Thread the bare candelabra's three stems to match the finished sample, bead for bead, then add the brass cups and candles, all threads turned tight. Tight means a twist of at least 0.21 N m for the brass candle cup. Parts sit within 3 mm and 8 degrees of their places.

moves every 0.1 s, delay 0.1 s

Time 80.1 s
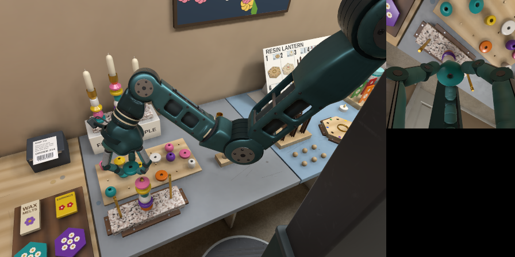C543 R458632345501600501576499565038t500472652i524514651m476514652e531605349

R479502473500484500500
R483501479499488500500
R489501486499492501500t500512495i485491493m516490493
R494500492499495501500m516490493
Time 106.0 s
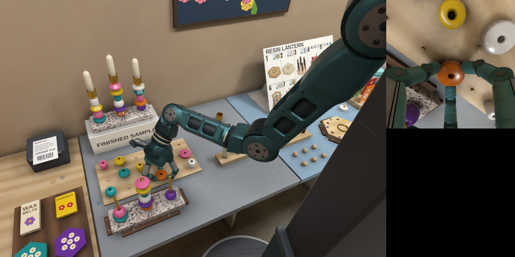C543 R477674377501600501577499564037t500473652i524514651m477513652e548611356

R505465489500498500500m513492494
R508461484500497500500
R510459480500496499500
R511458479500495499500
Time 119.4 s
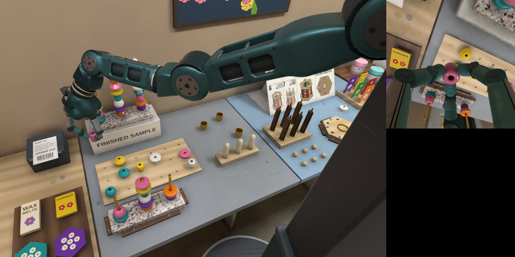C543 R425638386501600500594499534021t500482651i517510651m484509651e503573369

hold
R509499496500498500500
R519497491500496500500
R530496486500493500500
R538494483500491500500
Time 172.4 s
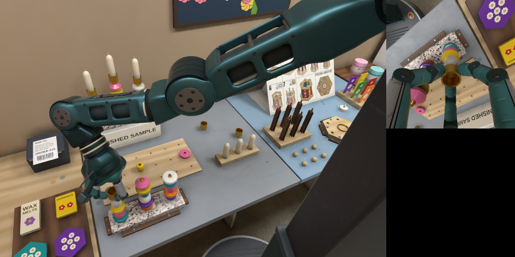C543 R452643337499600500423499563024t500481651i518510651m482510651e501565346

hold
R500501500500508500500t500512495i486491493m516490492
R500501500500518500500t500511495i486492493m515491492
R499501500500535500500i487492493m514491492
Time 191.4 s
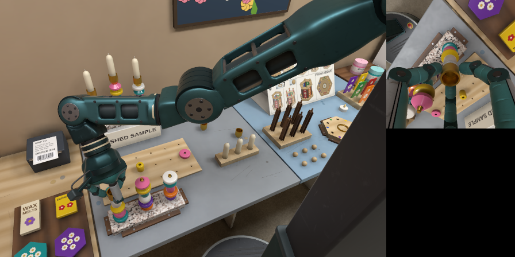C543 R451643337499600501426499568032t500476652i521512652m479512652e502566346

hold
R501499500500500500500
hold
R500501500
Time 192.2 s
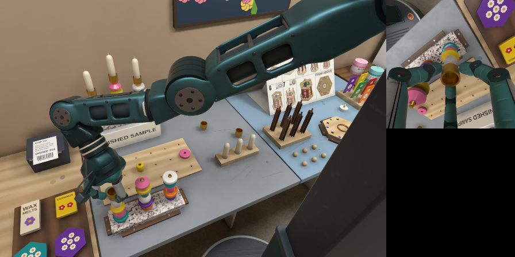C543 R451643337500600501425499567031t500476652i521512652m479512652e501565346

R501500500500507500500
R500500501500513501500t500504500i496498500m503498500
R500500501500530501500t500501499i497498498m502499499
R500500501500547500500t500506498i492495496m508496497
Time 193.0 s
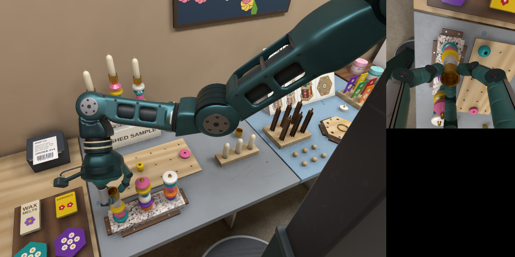C543 R451644337501600501512498599025t500479652i517510652m481511652e520586348

R501500499500559501500
R501500499500559500500
R501500499500558500500
R501500499500554501500
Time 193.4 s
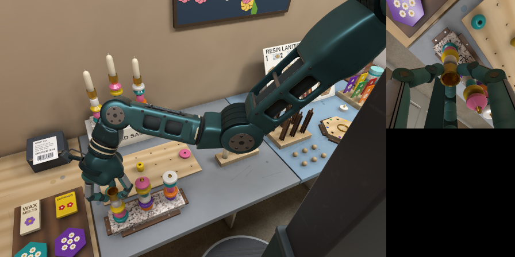C543 R451644337502600500588498548025t500479652i517510652m482511652e531593344

R500500499501535501500
hold
R500499499501502500500
hold
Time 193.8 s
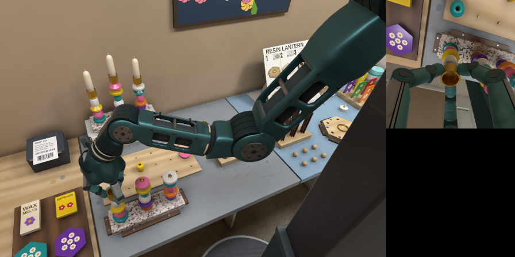C543 R451644337501600500598499519025t500479652i517510652m482511652e534594342

hold
R500500499500498500500t500508496i490494495m510494495
R500500499500496500500t500503499i496498499m503498499
R500500499500493499500t500499500i501500500m499500500
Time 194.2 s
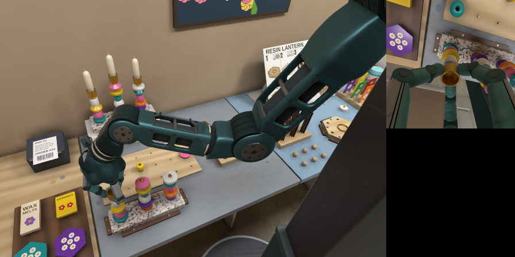C543 R451644337500600500598500521025t500479652i518510652m481511652e534594342

R500500499501487499500t500499500m499501500
R500500500501469499500t500498500i501501500m498501500
R500500500500452500500i500500499
R500500500499444500500m499500500
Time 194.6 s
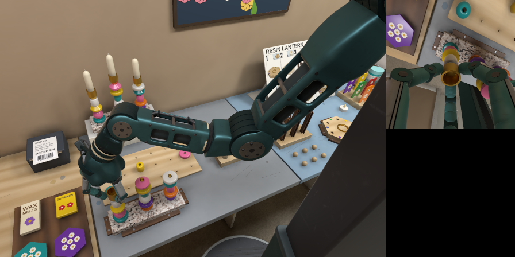C543 R451644337501600501581498559030t500477652i520512653m480512652e531593344

R500500500499442500500
R499500500500441500500
R499500500500441500500
R499500500499441500500
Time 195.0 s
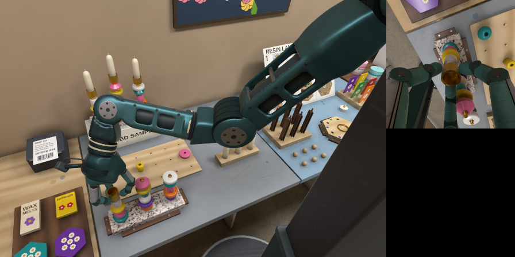C543 R451644337500600502520498598030t500476652i520512652m479512652e519585348

R499499500499442499500
R499499500500442499500i501500500
R500499500500446500500
R501499499500465500500
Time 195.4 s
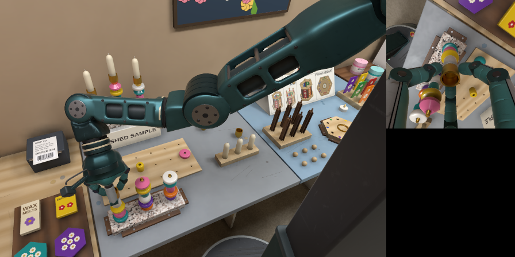C543 R451644337499600501433499574031t500476652i520512652m479512652e504569347

hold
R501500500500498499500
hold
hold
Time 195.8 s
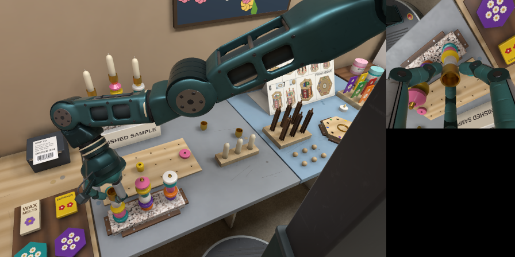C543 R451644337500600500425499566031t500476652i521512652m479512652e501565346

R500500500500502500500t500502500i498499500m502499500
R500500500500504500500t500504500i497498500m503498500
R500500500500507500500t500504500
R500500500500513501500t500499500i497498500m499500500
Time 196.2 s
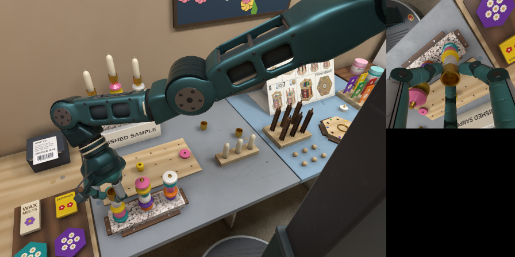C543 R451644337500600500428500570027t500478653i519511652m480511653e502566346

R500501500500530501500t500502499i498499499m503498499
R500501501500548500500t500507497i493496496m509495496
R501500501500557500500t500512495i488493494m515491493
R501500500500558500500t500513494i487492493m515491492
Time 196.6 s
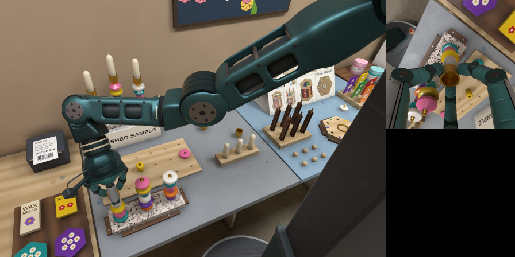C543 R451644337500600501480499598025t500479652i517510651m481511652e513580348

R501500500500558500500
R501500500500558500500t500512495
R501500499500559501500
R501500499500559501500
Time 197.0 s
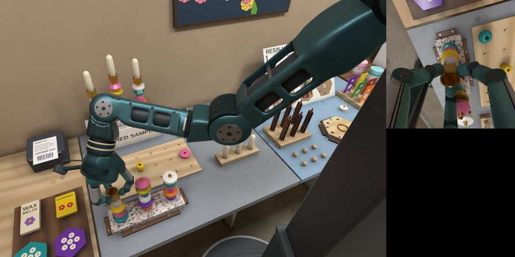C543 R451644337501600501552499586024t500479652i517510651m482511652e527590346

R501499499500558500500
R501499499501554500500
R500499499501535501500
hold
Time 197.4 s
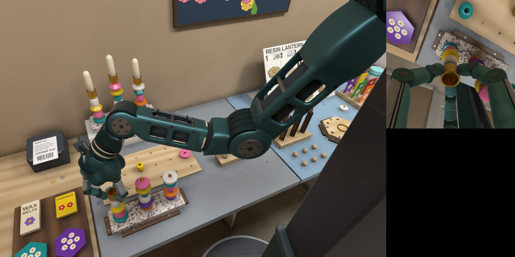C543 R451644337501600499598499520024t500479652i517510651m482511652e534594342

hold
R500499499501500500500
hold
hold
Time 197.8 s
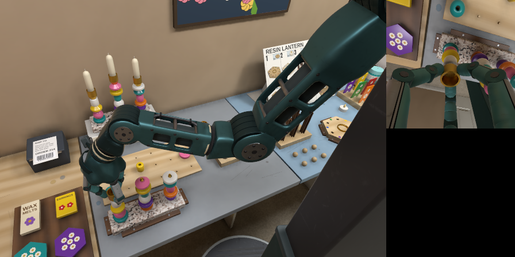C543 R451644337500600500598500518024t500479652i517510651m482511652e534594342

R500499499500498500500t500509496i490494495m510493495
R500499499500496499500t500503499i497498499m504498499
R500499499500493499500t500499500i501500500m499500500
R500499499500487500500t500499500m499501500
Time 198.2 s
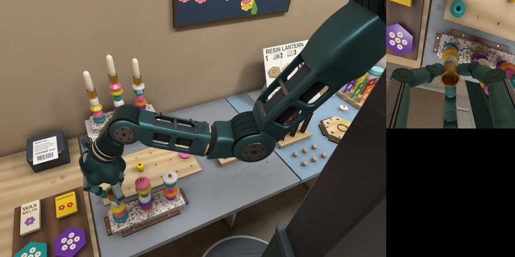C543 R451644337501600500597499523026t500478652i518511652m481511652e534594342

R500500500501469500500t500498500i501501500m498501500
R500501500501452499500
R500500501500443499500m499500500
R499500501499440500500i499500499
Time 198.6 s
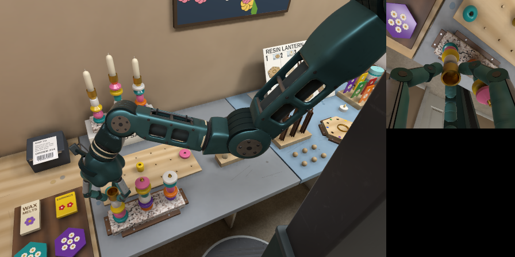C543 R452644337501600502575498567030t500477652i520512652m480512652e528591346

R499500501499439500500
R499500500499439500500
R500499499500439500500
R500499499500441500500
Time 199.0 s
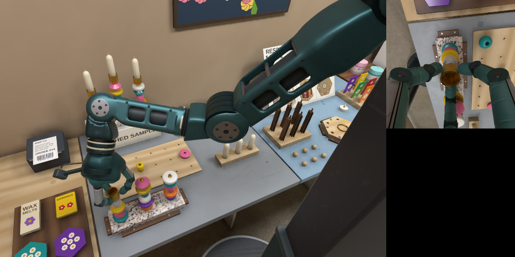C543 R451644337500600501496499600030t500476652i519511651m480512652e515581348

R500499499499461499500
R500499500499484499500
hold
hold
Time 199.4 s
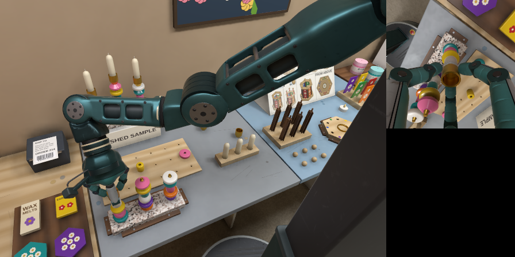C543 R451644337500600500451500587030t500476652i519511651m479512652e508574348

R500500500501502500500t500502500i500500501m502499500
R500500500501504500500t500505500i498499501m504498500
R500500500500507500500
R500500500500514500500t500499500i496498500m499500500
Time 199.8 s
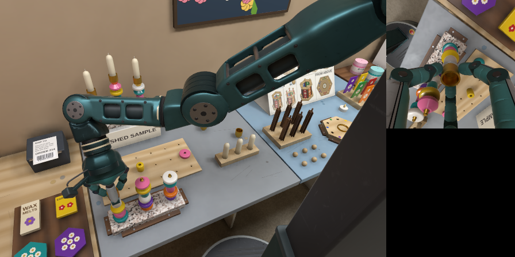C543 R451644337500600501456499590027t500479653i519511653m481511653e509575348

R500500501500532500500t500503498i496498498m505497498
R500501501500550500500t500508496i491495495m510494495
R501501500500559500500t500513495i488493493m515491492
R501500500500561501500i487493493m515491492
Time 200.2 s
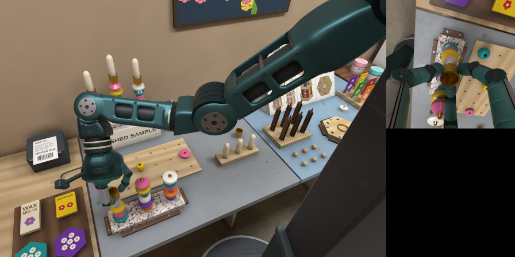C543 R451644337501600501517499598025t500479652i517510652m482511652e519585348

R501500500500561501500t500512495
R501500500500561500500
R501500500500559500500m514491493
R501500499501556501500m514491493
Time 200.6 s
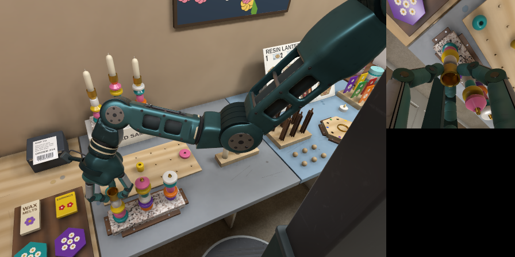C543 R451644337502600500581499559024t500479652i517510651m482510652e531593344

R500499499501537501500
R500499499500515501500
hold
hold
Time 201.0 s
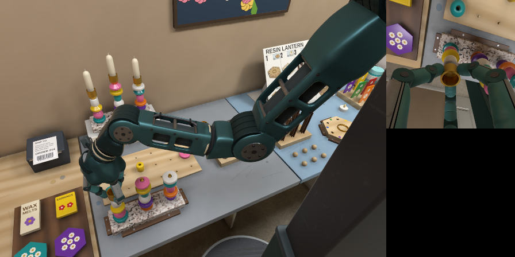C543 R451644337500600499598500519024t500479652i517510652m482510652e534594342

R500499499501499499500t500510496i490494495m511493494
R500499499501497499500t500504498i496498498m504497498
R500499499500493500500t500499500i501500500m499500500
R500499500500486500500
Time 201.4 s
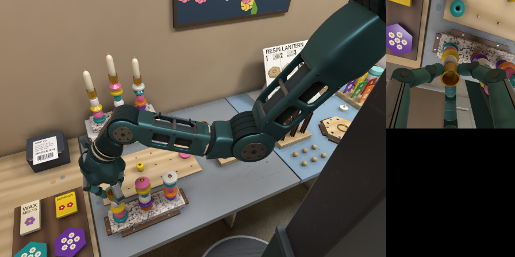C543 R451644337501600500597499523026t500479652i519511652m481511652e534594342

R501500500500469500500t500498500i501501500m498501500
R500501500500453500500
R500501501500443500500t500499500
R499500501500440500500
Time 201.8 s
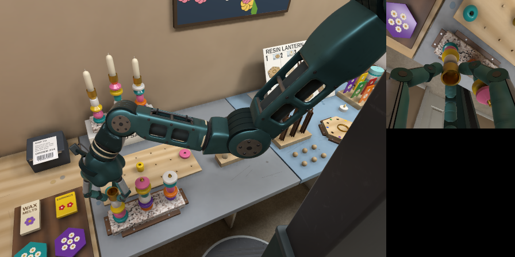C543 R452644337501600501575499566030t500477652i520512652m480512652e529591346

R499499500500439500500
R499499500500439499500
R500500500500439499500t500499500
R500500500499441499500i501501500m499500500
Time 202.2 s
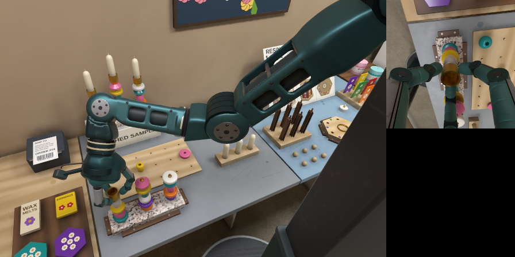C543 R451644337500600502496498600030t500476652i520512652m479512652e514581348

R501499499499461499500
R500498500499484500500
hold
hold
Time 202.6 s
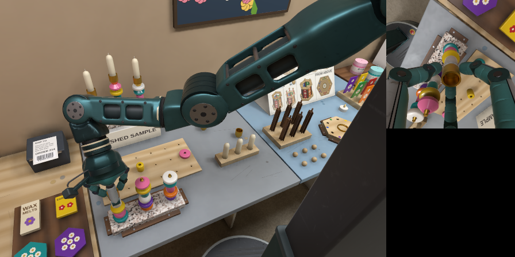C543 R451644337499600500451500587032t500476652i521512652m479512652e508574348

R500500500501502500500t500502500i499499500m501499500
R500501500501504500500t500505500i497498500m504498500
R500501500500507500500
R500500500500513500500t500505500i496498500m504498500
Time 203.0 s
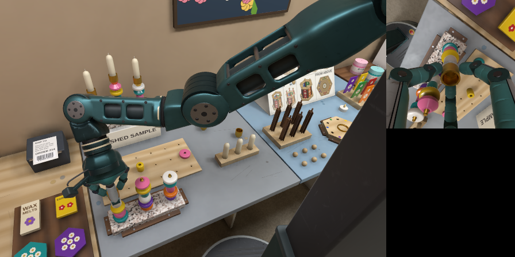C543 R451644337500600501455499589028t500478653i520511652m480511652e509575348

R500500501500532500500t500501500i499500500m501499500
R500500501500550500500t500506498i494497498m507496497
R500500500500559500500t500510495i489494494m512493493
R500501500500561500500t500514493i486492492m515491491
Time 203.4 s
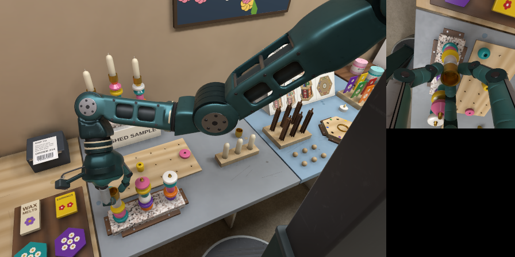C543 R451644337501600501517499599025t500479653i518511652m482510652e519585348

R500500500500561501500m514492493
R501500500500561501500
R501500500500560501500
R501499500500556501500t500512495i487492494
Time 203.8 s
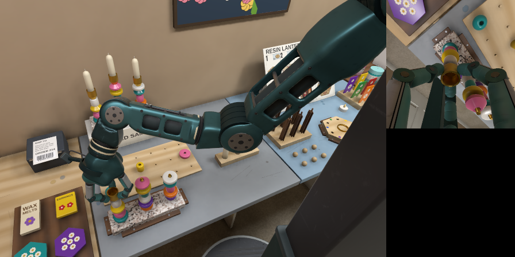C543 R451644337501600500587499550024t500480652i518510651m482510652e532593344

R500499500500537501500
R500499500500515500500
Rt500510496i489493495m511493495
Rt500509497i492495496m509494496
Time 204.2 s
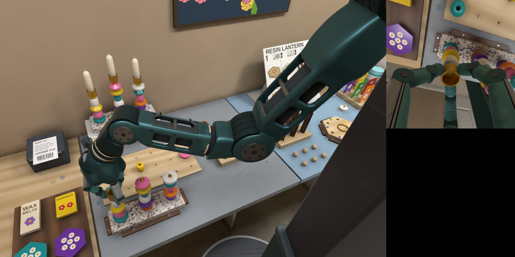C543 R451644337501600500598499519025t500479652i518510652m482510652e534594342

Ri492495496
Rt500509496i492495496
Rt500505498i495497498m505496498
R500500500500498500500t500501500i499500500m501500500
R500500500500495500500t500499500i501500500m499500500
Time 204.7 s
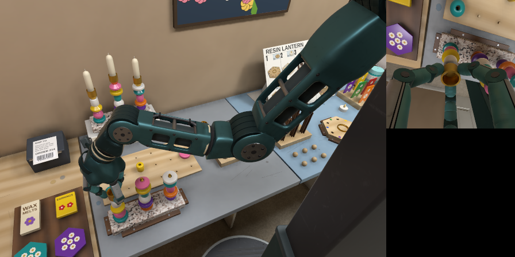C543 R451644337501600500598499520026t500479653i519511652m481511652e534594342

R500500500500492500500t500498500i501501500m499501500
R501500500500481500500t500498499i501501499m498501499
R501501500500462500500t500498500i501501500
R500501500500448500500i501501500
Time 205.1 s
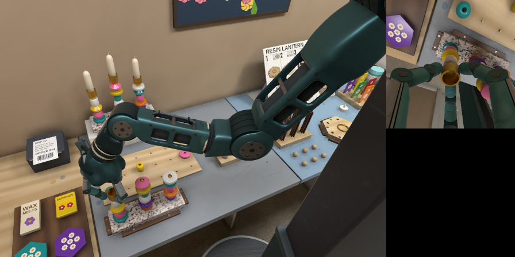C543 R452644337501600501582499557031t500476653i520512652m479512652e532593344

R499500501500441500500t500499500
R499499501500439500500
R499500500500439500500m500500501
R500500500499439499500
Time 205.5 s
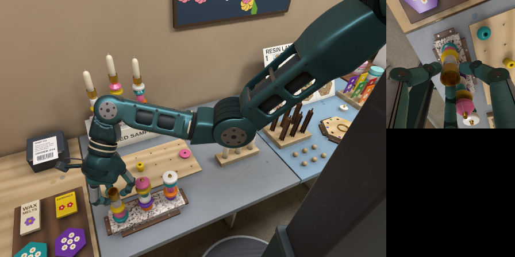C543 R451644337500600502520498598032t500475653i521512652m479512652e521586348

R500499499499439499500
R500499499499448499500
R501499499500470500500
hold
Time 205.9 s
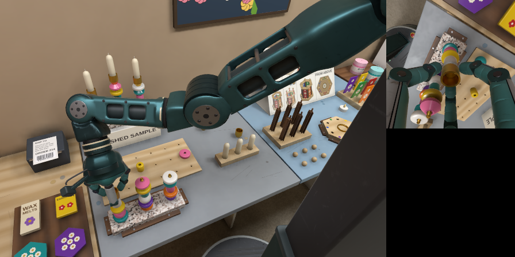C543 R451644337499600501451499587032t500475653i521512652m479512653e508575348

Rm499500500
hold
R499500500500501500500t500505500i497498500m504497500
R499500500500502500500i496498500
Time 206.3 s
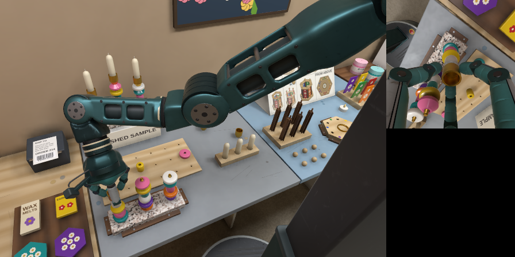C543 R452644337499600501452499588031t500476653i521512652m479512653e508574348

R499500500500505500500t500505500m505497500
R500500501500508500500t500501499i499500500m502499499
R500500501500518500500t500505497i495497497m507496496
R500501501500537500500t500510495i489494494m513493493
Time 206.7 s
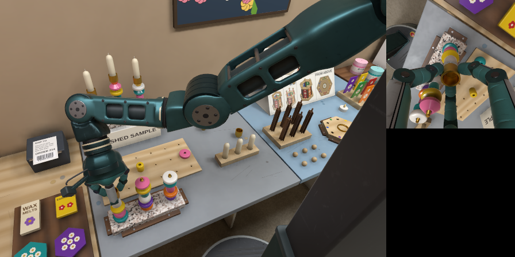C543 R451644337500600501465499594027t500478653i519511652m481511653e511577348

R500501500500554500500t500514494i485491492m516491491
R500500500500560500500i486492493m515491492
R500500500500561500500
R500500500500561501500
